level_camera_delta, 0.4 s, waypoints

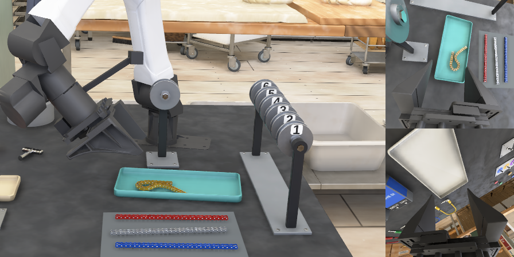R -697 374 1016, 25 91 -34, 94 -31 -13, 75. L -76 410 1031, 65 76 -3, -1 -3 -100, 75. Camera 489, 2 35 94, 100 -4 0

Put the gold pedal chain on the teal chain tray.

L462454529491515509500
